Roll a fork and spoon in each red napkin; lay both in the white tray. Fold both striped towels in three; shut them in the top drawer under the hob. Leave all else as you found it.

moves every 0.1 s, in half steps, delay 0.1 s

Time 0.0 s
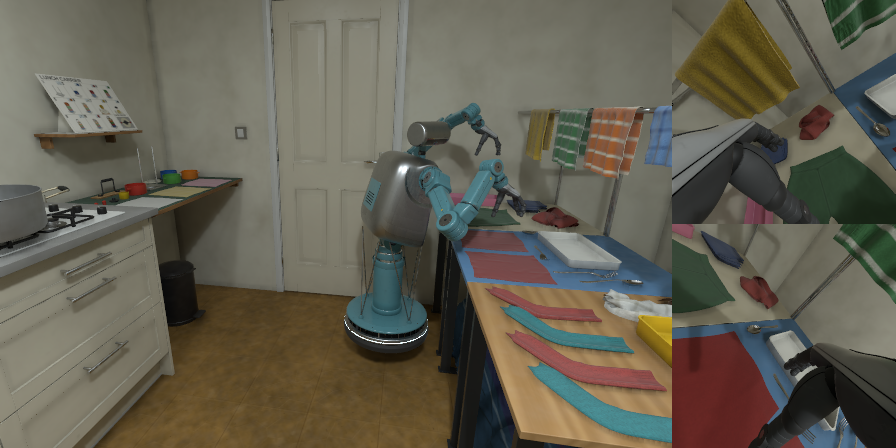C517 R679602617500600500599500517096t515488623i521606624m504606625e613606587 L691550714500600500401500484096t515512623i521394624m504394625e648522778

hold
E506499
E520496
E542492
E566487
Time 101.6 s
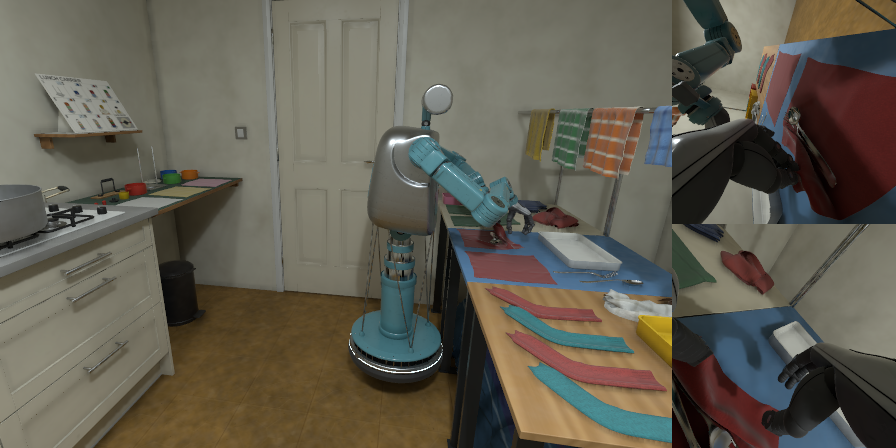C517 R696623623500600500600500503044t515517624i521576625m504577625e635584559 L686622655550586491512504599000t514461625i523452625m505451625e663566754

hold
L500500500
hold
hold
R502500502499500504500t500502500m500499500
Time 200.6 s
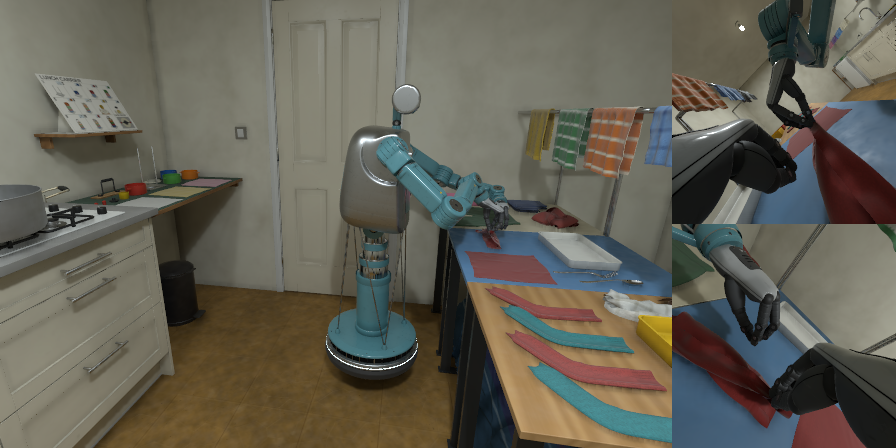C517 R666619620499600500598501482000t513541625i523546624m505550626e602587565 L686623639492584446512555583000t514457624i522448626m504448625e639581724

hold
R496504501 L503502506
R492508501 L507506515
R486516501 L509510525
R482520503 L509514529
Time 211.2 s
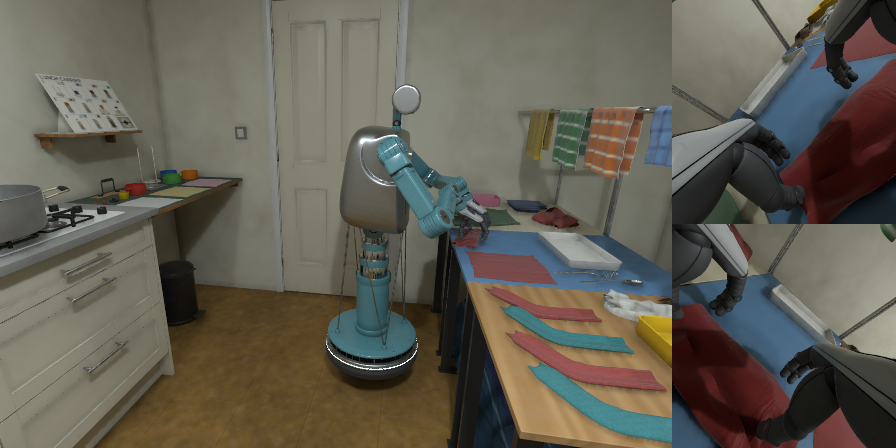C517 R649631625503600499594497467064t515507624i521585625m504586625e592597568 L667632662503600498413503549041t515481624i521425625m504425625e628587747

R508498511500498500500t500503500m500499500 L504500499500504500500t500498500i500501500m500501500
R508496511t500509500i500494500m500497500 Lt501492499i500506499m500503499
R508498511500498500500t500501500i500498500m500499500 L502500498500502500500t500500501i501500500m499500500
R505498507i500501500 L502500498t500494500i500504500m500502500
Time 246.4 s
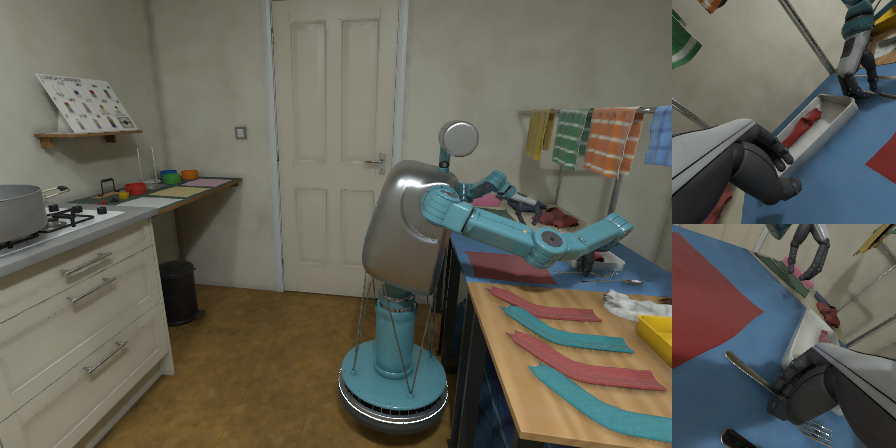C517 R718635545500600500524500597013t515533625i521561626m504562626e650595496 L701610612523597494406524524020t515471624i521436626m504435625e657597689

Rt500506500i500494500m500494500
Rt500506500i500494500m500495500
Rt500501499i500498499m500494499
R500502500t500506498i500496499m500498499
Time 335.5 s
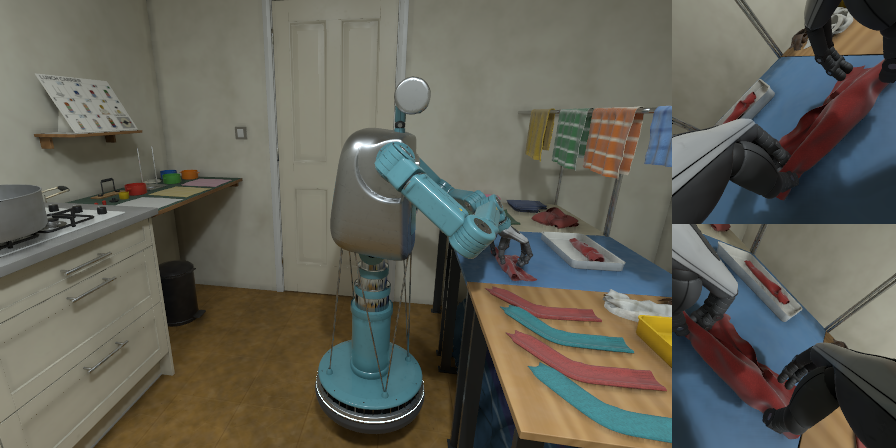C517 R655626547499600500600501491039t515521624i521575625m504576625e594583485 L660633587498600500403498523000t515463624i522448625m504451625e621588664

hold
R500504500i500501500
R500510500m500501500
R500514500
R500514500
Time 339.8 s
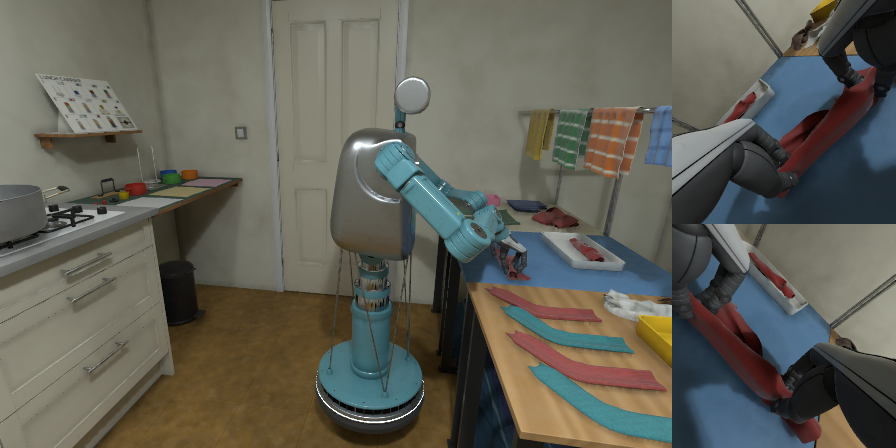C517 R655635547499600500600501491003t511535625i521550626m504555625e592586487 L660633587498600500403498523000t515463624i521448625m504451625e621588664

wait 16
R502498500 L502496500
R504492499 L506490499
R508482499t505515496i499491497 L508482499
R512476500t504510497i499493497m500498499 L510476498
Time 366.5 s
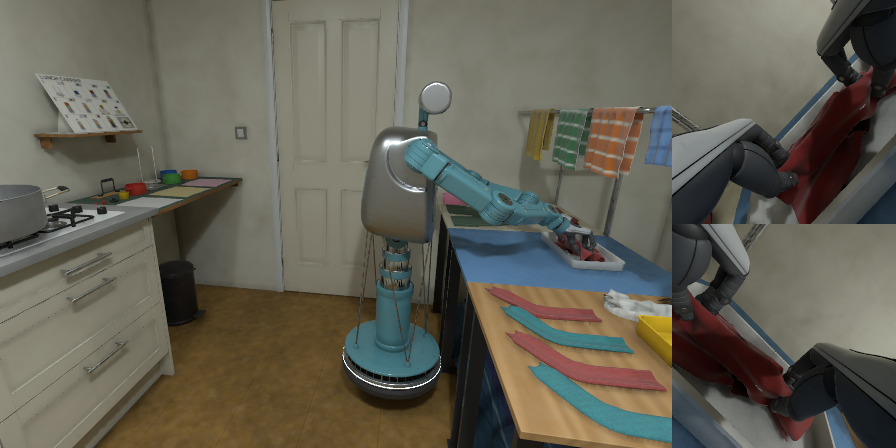C517 R740631581534594494593465489000t512536625i522551626m505553625e638579551 L746630620534594494410534525000t515463624i521448625m504452625e660581684

hold
hold
hold
hold
R496498501t503508498i499494498m500500499 L496498501t501489496i499507497m501502498
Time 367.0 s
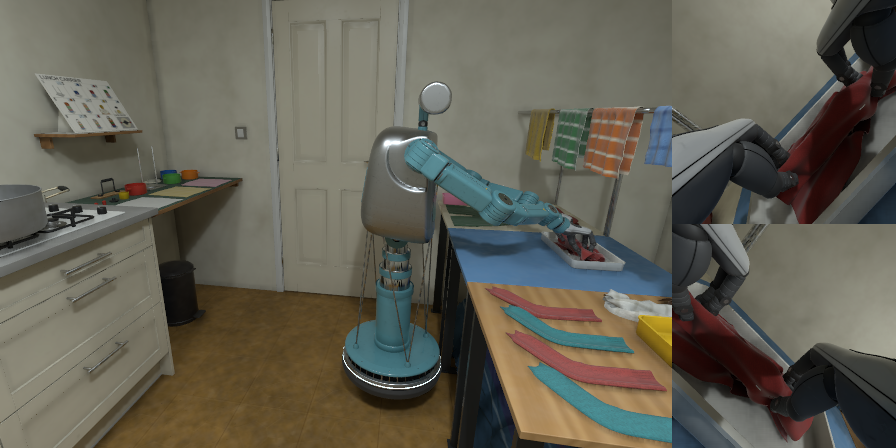C517 R740630581534594494593465489000t512536625i522551626m505553625e638579551 L746630620534594494410534525000t515463624i521448625m504452625e660581684

R492498501t503501499i499503500m500506500 L492496501t501498499i499498500m500493500
R488496502t503493500i499514501m500512501 L488496502t500507500i500488500m500484501
R486492502500500502500t503490500i499516501m500513501 L486494502t500511500i500484500m500484500
R486490502t502490500i499515499 L485490505500500502500t500512501i500486500m500487501
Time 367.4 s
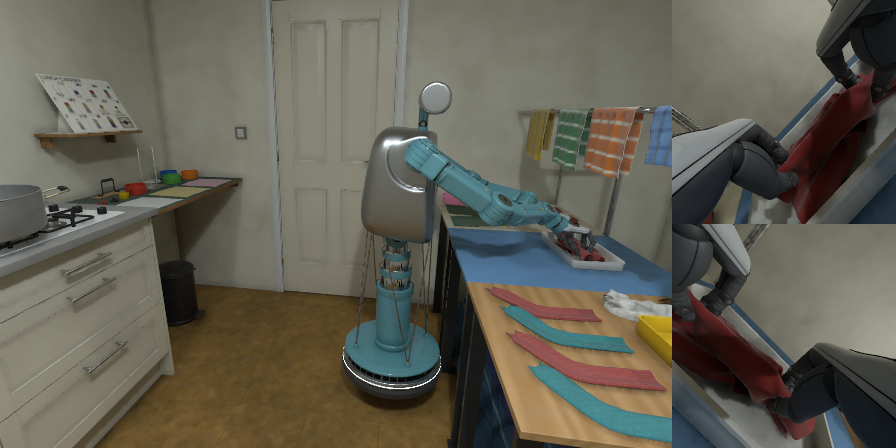C517 R738630581534594494593466489011t515533625i521557627m505561625e637580550 L745629620534594494410534525008t515465624i521443625m504442625e660581685

R486488502500500502500t501493499i500508498 L486488502501500504500i500493500
R488488502501500504500t500497500 L488488502501500504500t500503500m500497500
R490486502t499500500 L490484502501500504500
R490484502501500504500 L490484502
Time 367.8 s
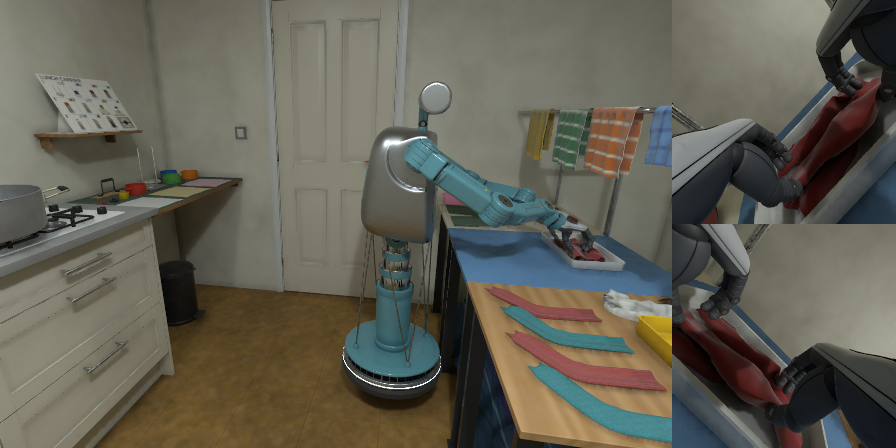C517 R735627581532595494594468489028t516525624i521568625m504567626e636580547 L742626621532595494409532525026t515474624i521432625m504433625e660582688

R490484502 L492484501500500502500
R494482501500500502500t500501500 L494484501501500504500
R496482501500500502500 L496482501
R496486501500500502500 L496484501500500502500
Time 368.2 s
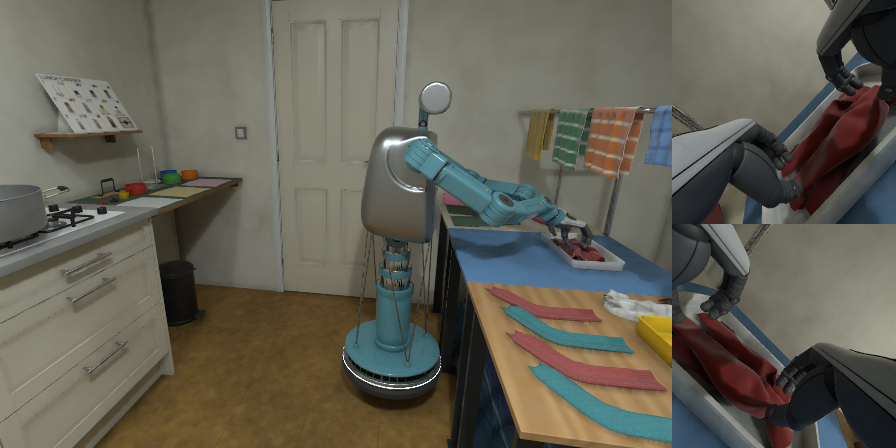C517 R733624582530595494594469488027t515526624i521568625m504567626e636579545 L740623621530595495408530525027t515474624i521432625m504432625e661581690

R498490500500500502500 L498490500
R500494500
L500498500
hold
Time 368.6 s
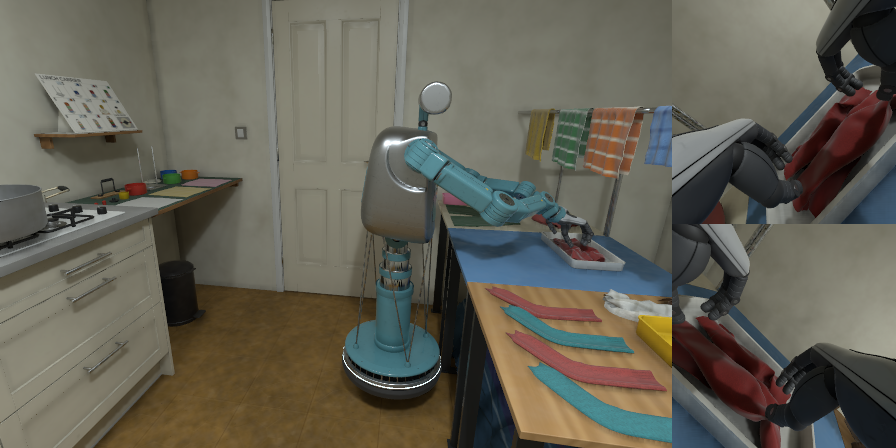C517 R733622582529595495595470489027t515526624i521568625m504567626e636578544 L740621621529595495408530526027t515474624i521432625m504432625e661580690

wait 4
R498500500
hold
hold
hold
B497503500
B491513500
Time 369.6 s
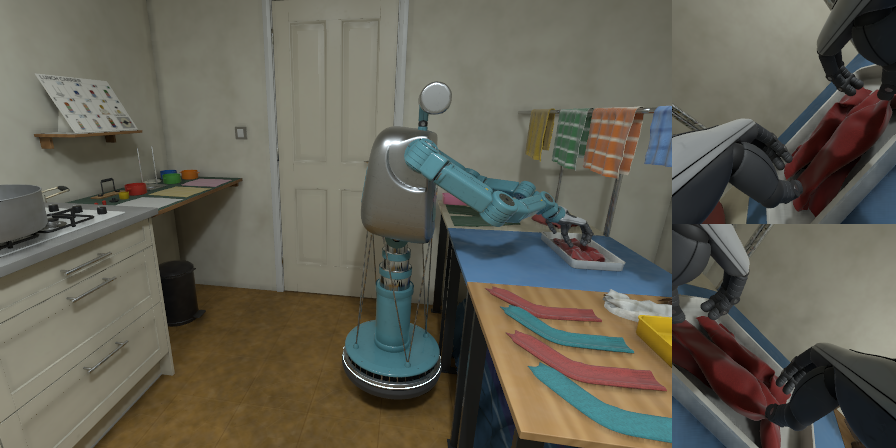C517 R733622582529595495595470488027t515526624i521568625m504567626e636578544 L740621621529595495408530525027t515474624i521432625m504432625e661580691

B483526500
B475537500
R499498504 B472542501
B473540501
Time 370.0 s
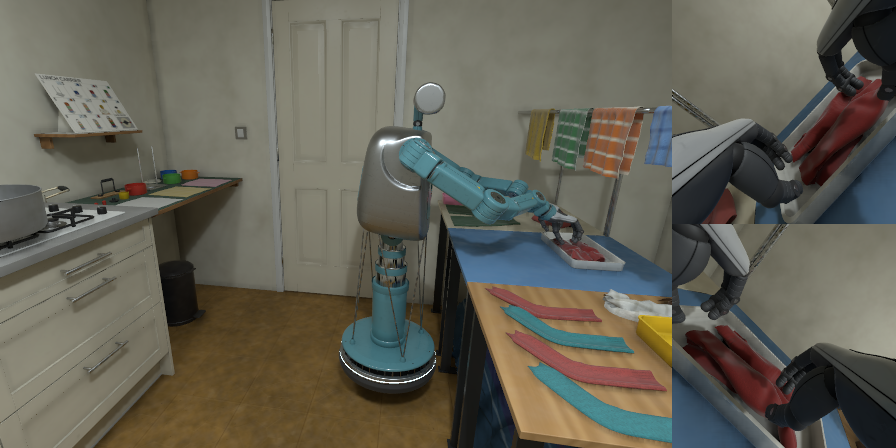C517 R728622593529595495595470488027t515526624i521568625m504567626e631578555 L735621632529596495408529526027t515474624i521432625m504432625e656580702

B478533500
B486521500
hold
hold
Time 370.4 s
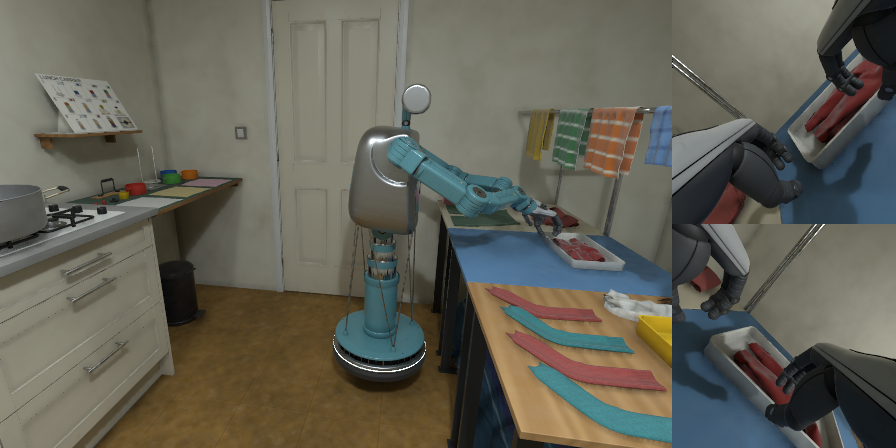C517 R721621610530595494595470489027t515526624i521568625m504567626e624578572 L727621649529595495408530525027t515474624i521432625m504432625e649580718

hold
hold
hold
hold
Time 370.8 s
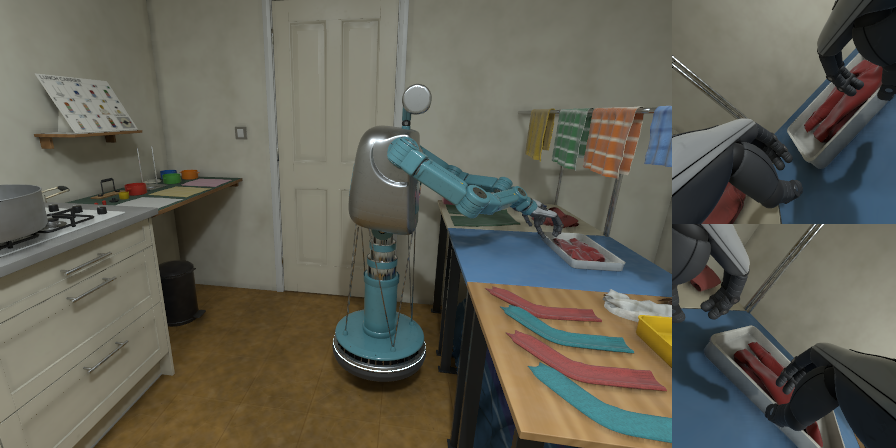C517 R721622609529595495595470489027t515526624i521568625m504567626e624578571 L728621648529595495408530525027t515474624i521432625m504432625e649580718

hold
hold
hold
E500491
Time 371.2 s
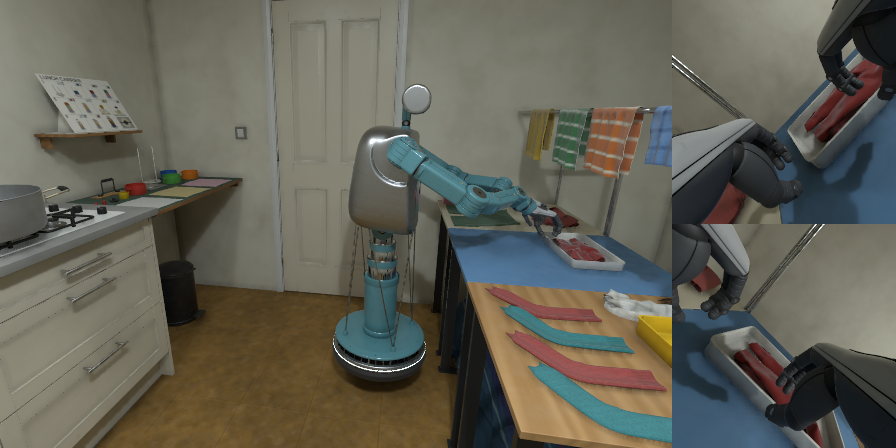C517 R721622609529595495595470489027t515526624i521568625m504567626e624578571 L728621649529595495408530525027t515474624i521432625m504432625e649580718

E500469
E500445
E500434
E500446
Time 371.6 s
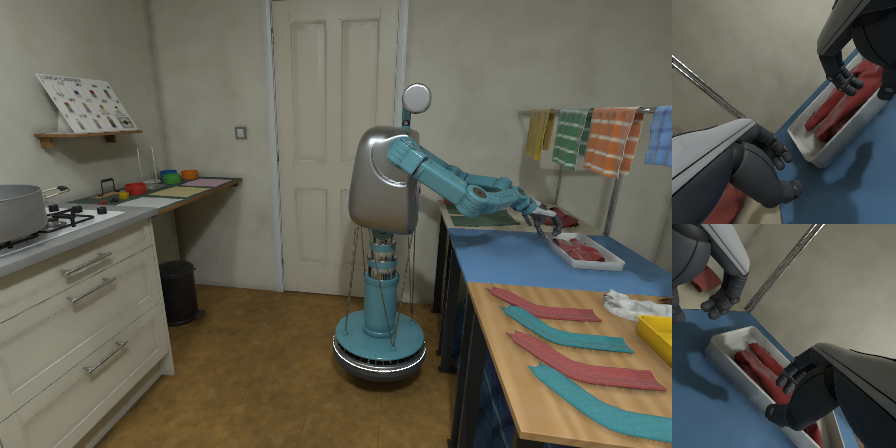C517 R721622609529595495595470489027t515526624i521568625m504567626e624578571 L728621649529595495408530525027t515474624i521432625m504432625e649580718

hold
hold
hold
hold
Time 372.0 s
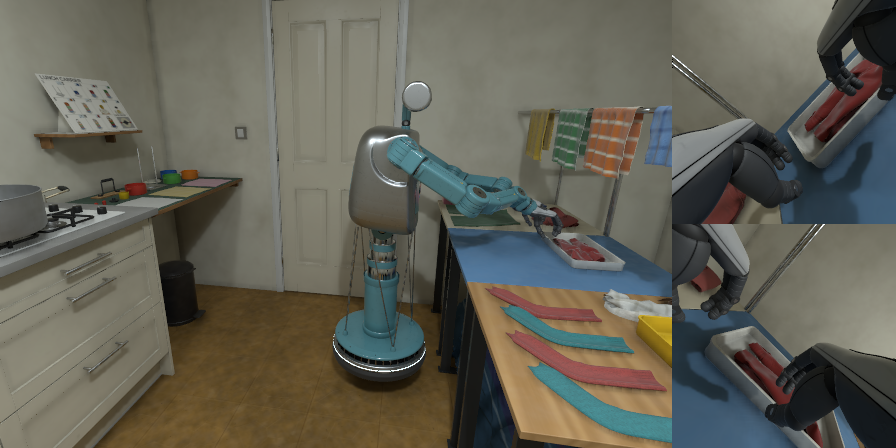C517 R721622609529595495595470489027t515526624i521568625m504567626e624578571 L728621649529595495408530525027t515474624i521432625m504432625e649580718

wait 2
R500498500m500501500 Lt500501500i500499500m500499500
R493492497506502501500t500497500i500502501m500503500 L495492505494498503500t500502500i500497500m500497500
R486482492510502500500 L490482510489496506500
R478470490518504501500i500502500 L485472517483494507500
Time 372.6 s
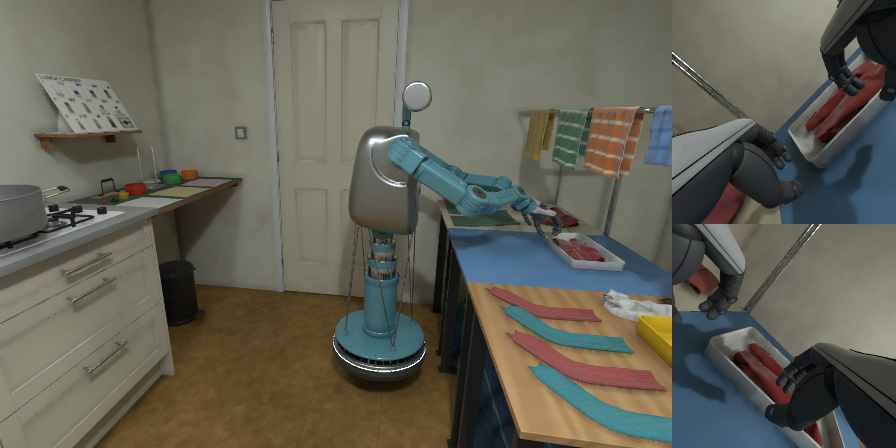C517 R720621609529596497595471487029t515525625i521569626m504569626e624578571 L727620649528596493407529524029t515475624i521431625m504431625e649580719

R473458486525506502500 L482464522479492510500
R471450483529508503500 L480454524474492513500
R468446481531508505500 L478448526472492515500
R470440481531508505500 L480442526470490515500
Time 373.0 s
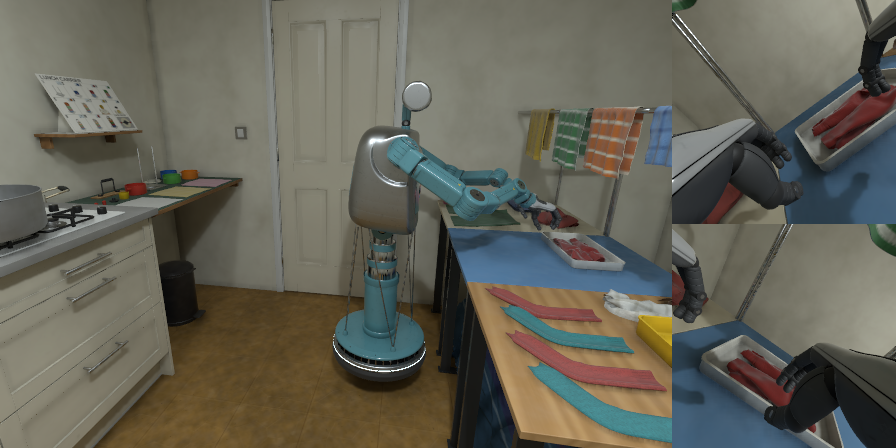C517 R714611607528595513594475478032t515523625i521570625m504570626e620578563 L723611653521595478404525514031t515476624i521430625m504430625e648580727

R474436480531508503500e480486459 L484440525470490513500
R478436480531510501500e481486463 L486438527472488511500
R482434479532512498500e480490467 L488436526471486509500
R482430477530514497500e481492471 L491430528471484507500
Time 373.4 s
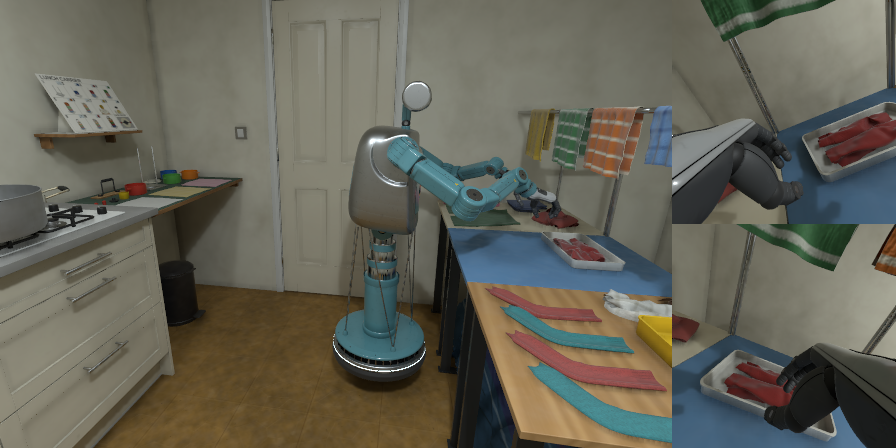C517 R709598603529590533593483466032t515523625i521570625m504570626e615576554 L719598658516590459402518501031t515476624i521429625m504430625e646579735

R481428475530516495500e481492473 L491426528471484507500e495488531
R482426477530516495500 L491424530470484505500e495486531
R484424477530516495500 L493422530468484506500
R484422478528514495500 L494420525468484506500
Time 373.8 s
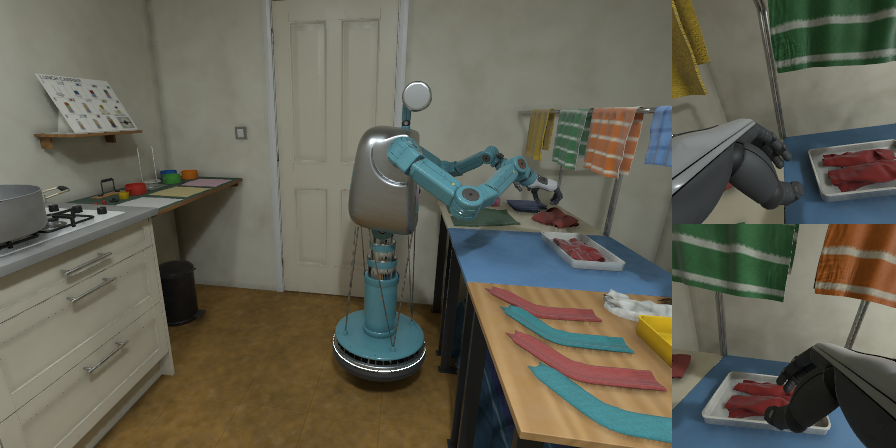C517 R705582599537580548587488453032t515523625i521570625m504570626e611575548 L717582664518580442402512486031t515476624i521429625m504430625e645577742

R486420480528514495500 L496418523470484505500
R491420483530516495500 L495416519470484505500
R494420487530516495500 L497416515470486505500
R497418492525512493500 L501414508474490503500
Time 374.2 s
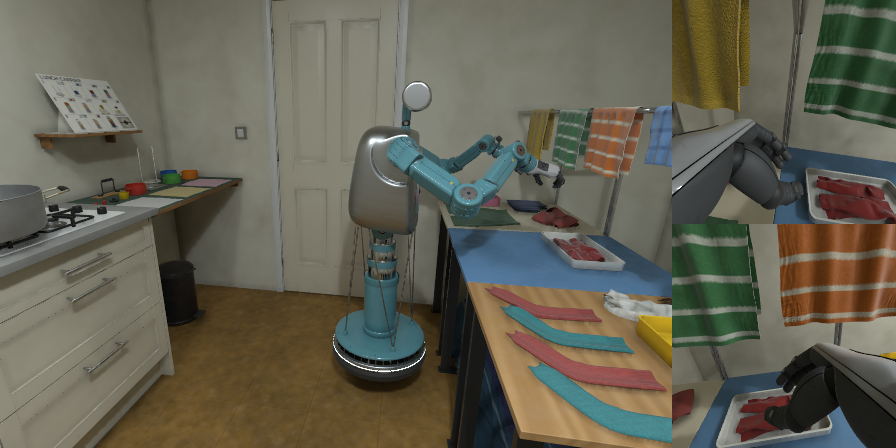C517 R703564595546567559581496441032t515523625i521570625m504570626e610572545 L716564668522566428404503473031t515476624i521429625m504430625e645575744

R503414495523508490500e514478500 L507412503477494498500
R511414496520504486500 L514412501479496494500
R519414495518502485500 L520414500478496492500e520470486
R525416493516502485500 L526414497479498494500
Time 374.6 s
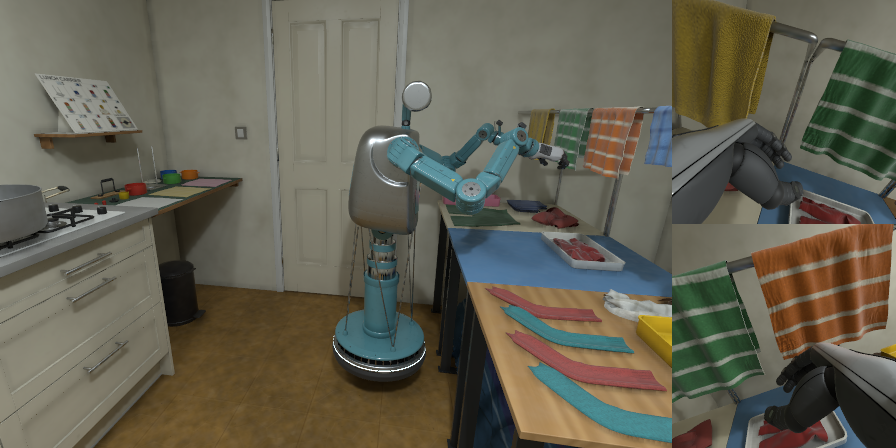C517 R705546594554553566578500437032t515523625i521570625m504570626e613568546 L718544668527552419405500468031t515476624i521429625m504430625e648571742

R529418493516502487500 L530416497481498493500
R532426494516502487500 L532422496482498493500
R530434495514502489500 L530432495485498495500
R524450496511502492500 L524448496487498496500
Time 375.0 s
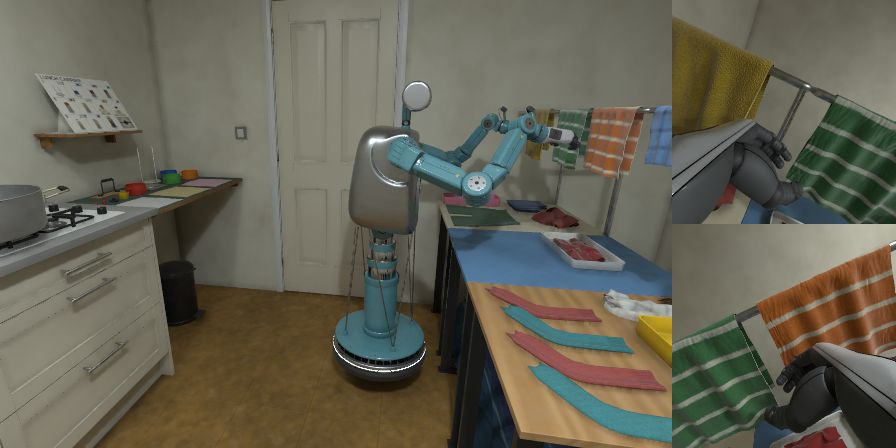C517 R711528593559540571577500436032t515523625i521570625m504570626e618563549 L725527667530539413405500467031t515476624i521429625m504430625e653564737

R517464495507502493500 L518462497491498495500
R509482496 L510480500
L502494500
hold
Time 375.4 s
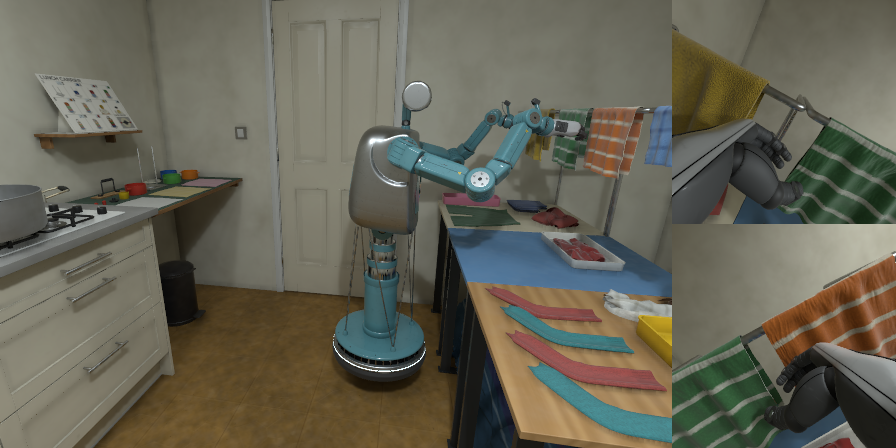C517 R714522592561534572576500435032t515523625i521570625m504570626e622560551 L728520667531534411406500467031t515476624i521429625m504430625e655560734

R498500502 L500500500
hold
R504500501 L504500499
R510500500500502500500 L509500496
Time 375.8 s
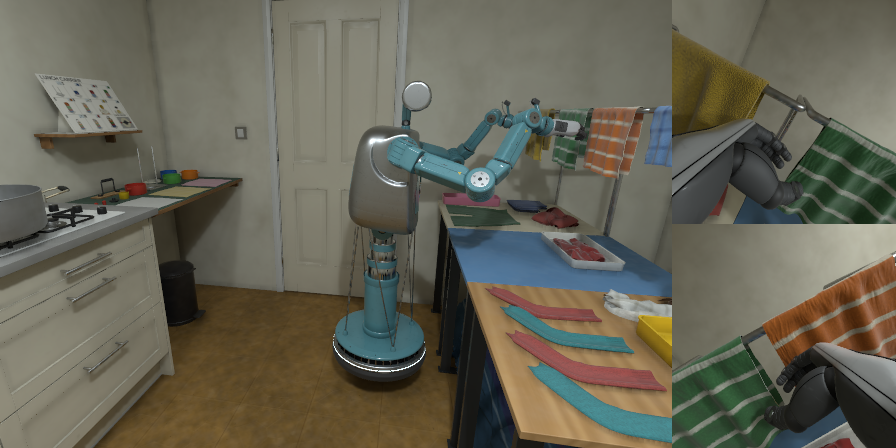C517 R714522592561534572576500435032t515523625i521570625m504570626e622560551 L728520667532534412406500466031t515476624i521429625m504430625e655560734

R519500503500504500500 L519500491
R528500507500506500500 L528500485
R532498509500508500500 L531500482
R532498510500508500500 L529502479
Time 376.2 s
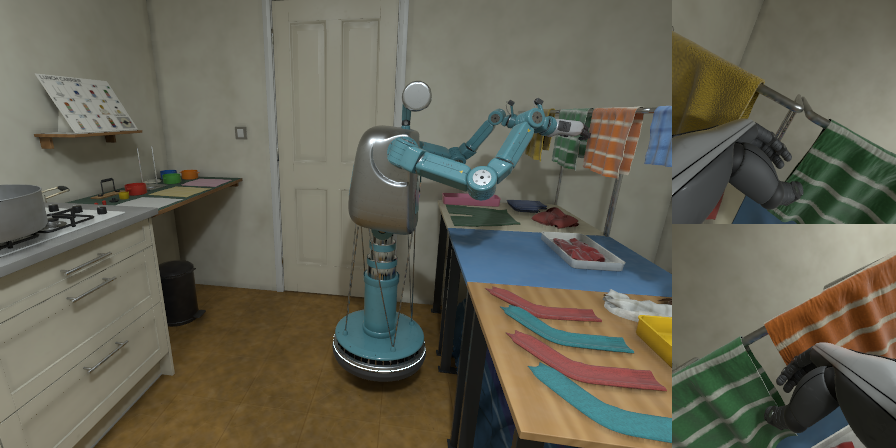C517 R719522593563534570574500433032t515523625i521570625m504570626e624559554 L732520664531534411406500467031t515476624i521429625m504430625e656559731

R531500513500506500500 L526500477
R529500515 L526502473500504500500
R526500520 L521502472500506500500
R519500527500498500500e511488514 L512502467500508500500
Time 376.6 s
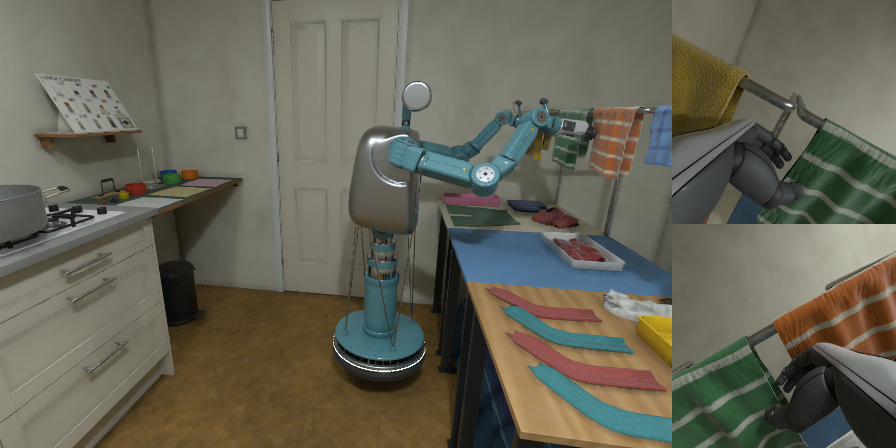C517 R725521596565534567572500430032t515523625i521570625m504570626e628557559 L738520659530534411405500469031t515476624i521429625m504430625e658556726

R511500527500496500500 L503500469500506500500
R506498521500496500500 L498498476500504500500
R504500513500496500500 L499500484500504500500
hold
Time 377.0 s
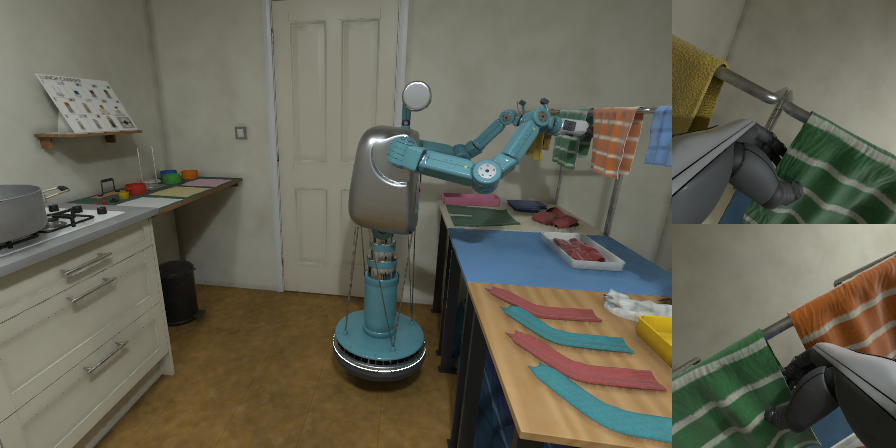C517 R728521601564535569574500432032t515523625i521570625m504570626e630555562 L739520653526535410404500472031t515476624i521429625m504430625e659554722

R500502502
hold
hold
R500500500
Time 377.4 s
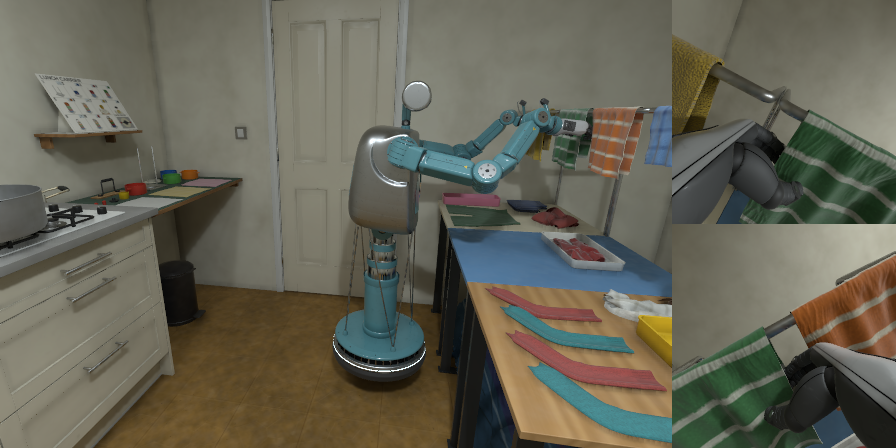C517 R728521602563534569574500433032t515523625i521570625m504570626e630555562 L739520653525535410404500473031t515476624i521429625m504430625e659554721

hold
hold
hold
hold
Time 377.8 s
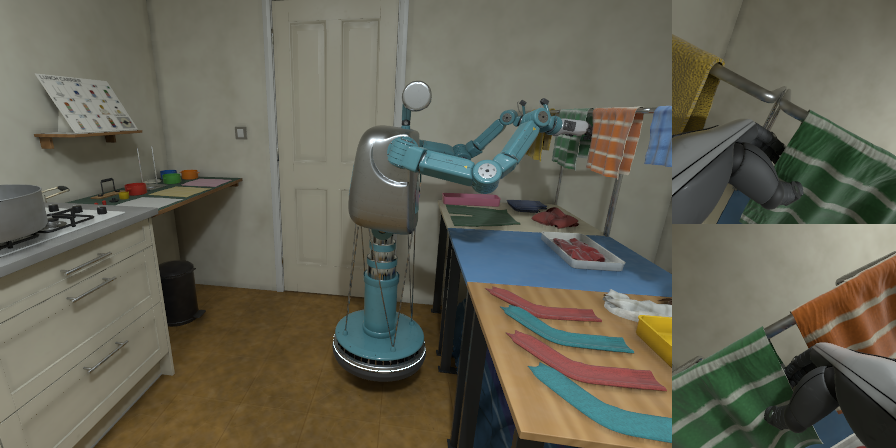C517 R728521602563534569574500433032t515523625i521570625m504570626e630555562 L739520653525535410404500473031t515476624i521429625m504430625e659554721

hold
hold
hold
hold
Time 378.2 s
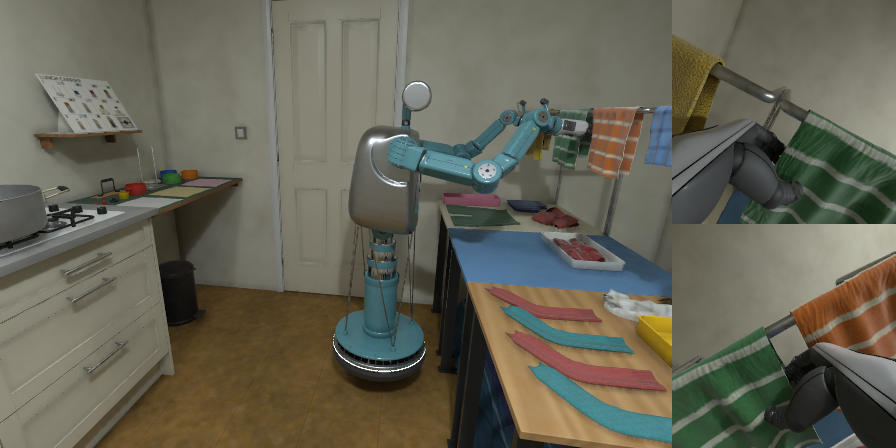C517 R728521602563534569574500433032t515523625i521570625m504570626e630555562 L739520653525535410404500473031t515476624i521429625m504430625e659554721

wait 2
Rt500504500i500497500m500496499 Lt500497500i500503500m500503500
Rt500506500i500496500m500494499 Lt500496500i500505500m500505500
Ri500496500 Lt500496500
Rt500505500i500496500m500495500 Lt500496500i500505500m500505500
Rt500505500i500496500m500496500 Lt500497500i500505500m500505500
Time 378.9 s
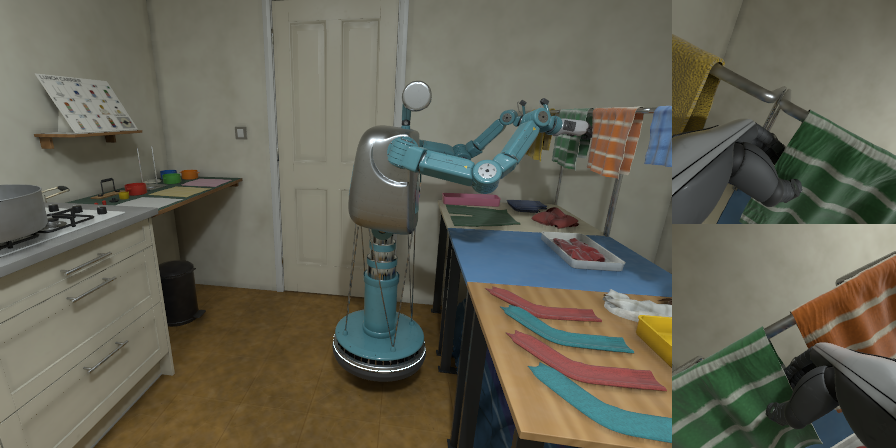C517 R728521602563534569574500433022t515528625i521566625m504565625e630555562 L739520653525535410404500473023t515472624i521434625m504434625e659554721

Ri500496500m500496500 Lt500497500i500505500m500505500
Rt500505500i500495500m500495500 Lt500497500i500505500m500505500
Rt500505500i500495500 Lt500497500i500505500m500505500
Rt500505500i500495500m500496500 Lt500497500i500505500m500505500
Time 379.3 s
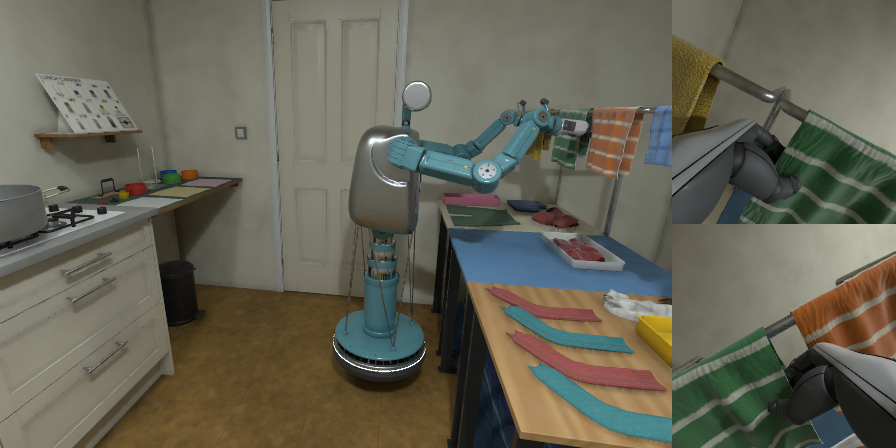C517 R728521602563534569574500433012t515534625i521561625m505559625e630555562 L739520653525535410404500473014t515469624i521440625m504440625e659554721

Rt500505500i500495500m500495500 Lt500496500i500505500m500505500
Rt500505500i500495500 Lt500496500i500505500m500505500
Rt500505500i500495500m500495500 Lt500496500i500506500m500505500
Rt500505500i500495500m500495500 Lt500496500i500506500m500505500
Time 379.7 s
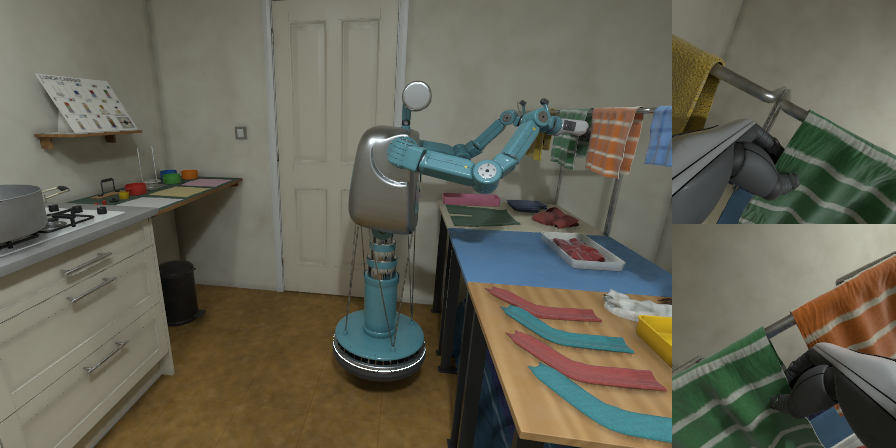C517 R728521602563534569574500433001t515539625i521555626m505554625e630555562 L739520653525535410404500473004t515465624i521446626m504446625e659554721

Rt500506500i500494500m500495500 Lt500496500i500506499m500505500
Ri500494499m500495500 Lt500496500i500506498m500505500
Rt500506499i500495499m500499499 Lt500494500
Rt500511496i499492497m500496498 Lt500494498i499505498
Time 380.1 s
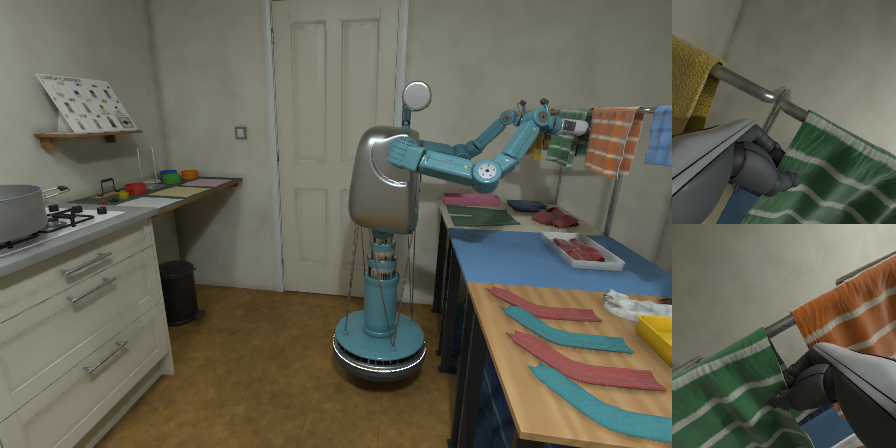C517 R728521602563534569574500433000t515540626i521553626m504551627e630555562 L739520653525535410404500473000t515464625i522450625m504451626e659554721

Rt501521493i498486495m500492496 Lt501485495i498509496m501505497
Rt502525491i498483493m500490496 Lt502478492i498514494m501508496
Lt502476491i498514494
Rm501491496
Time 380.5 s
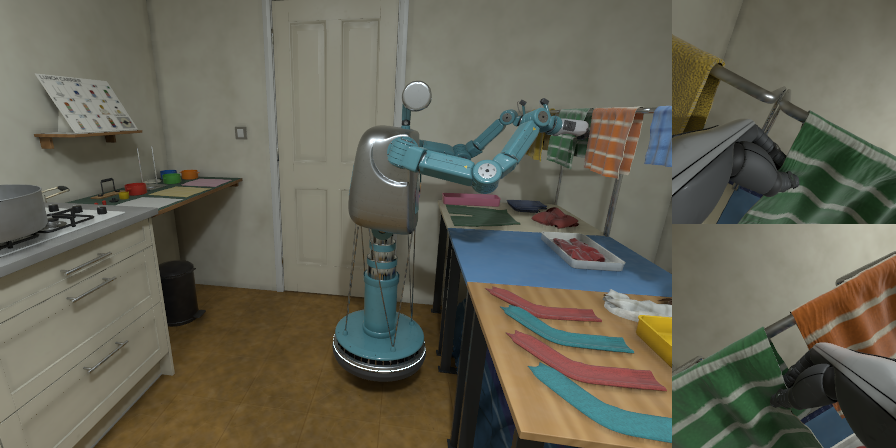C517 R728521602563534569574500433000t515542626i520552626m503550626e630555562 L739520653525534410404500473000t513465625i519451625m504453625e659554721

hold
hold
hold
hold
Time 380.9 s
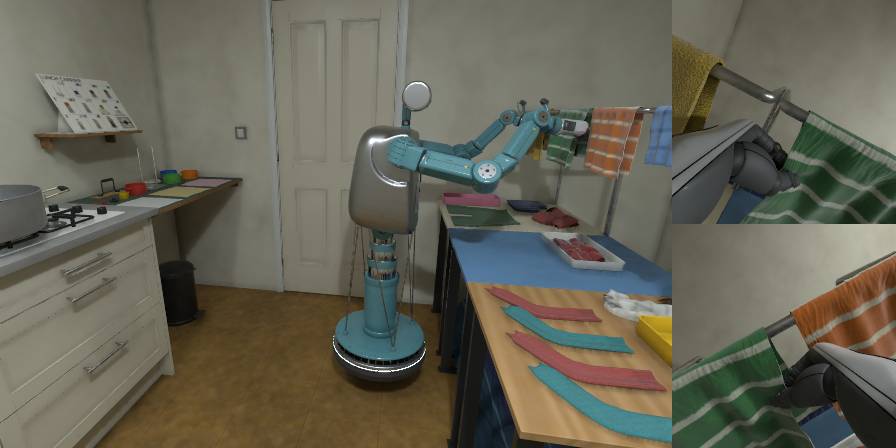C517 R728521602563534569574500433000t515542626i520553626m503549626e630555562 L739520653525535410404500473000t515464625i524453625m504453626e659554721

hold
hold
hold
hold
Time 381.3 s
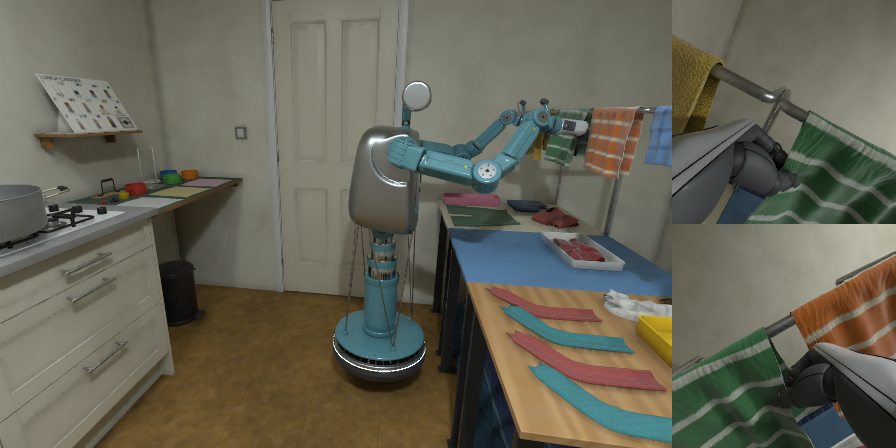C517 R728521602563534569574500433000t515542626i520553626m503549626e630555562 L739520653525535410404500473000t515464625i524453625m504453626e659554721

hold
hold
hold
hold
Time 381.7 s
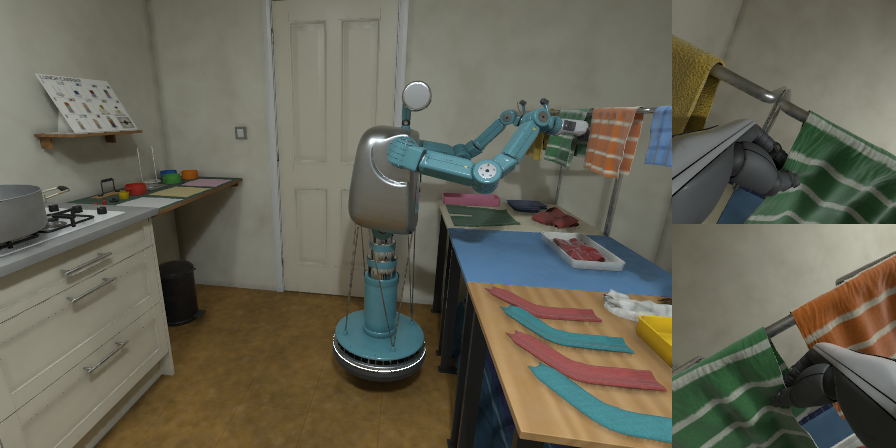C517 R728521602563534569574500433000t515542626i520553626m503549626e630555562 L739520653525535410404500473000t515464625i524453625m504453626e659554721

hold
hold
hold
R490500502500496500500 L488502502
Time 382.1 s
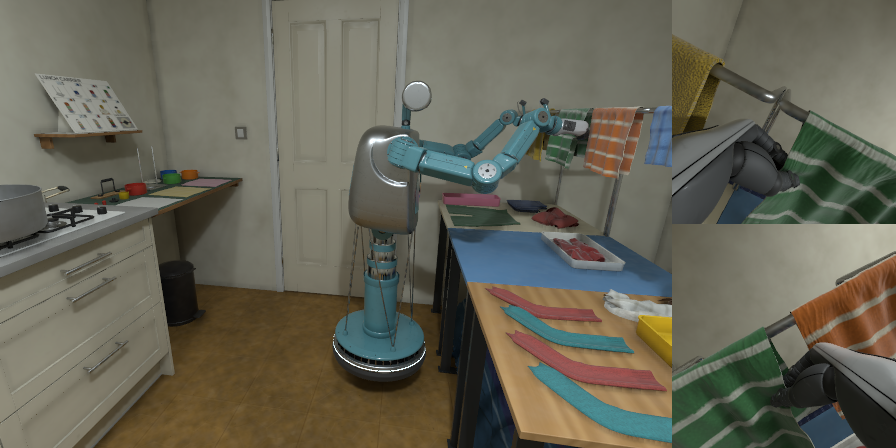C517 R728521602563534569574500433000t515542626i520553626m503549626e630555562 L739520653525535410404500473000t515464625i524453625m504453626e659554721

R478500502500492500500 L476502504500504500500
R464498504500488500500 L463502507500508500500
R454498506500486500500 L451504509500510500500e491520532
R450498507500484500500 L447508509500510502500
